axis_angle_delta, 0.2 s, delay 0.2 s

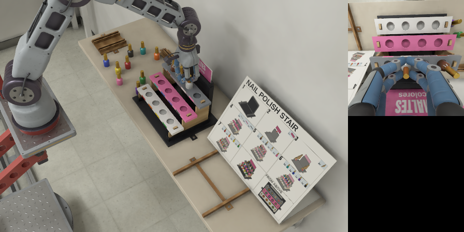R 791 -218 195, 0 0 -100, 2 100 0, 0, tips 18 -6 146, 18 7 146, -18 13 147, -18 -14 146. Base. Camera 186 -1072 1215, 35 54 -77, 84 -54 1

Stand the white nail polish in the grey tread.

position: 0.0 0.0 0.2; gripper: 2.6; thumb: 0.0 -1.8 0.1; index: 0.0 1.6 0.1; middle: 0.0 1.0 0.0; ring: 0.0 -1.0 0.0
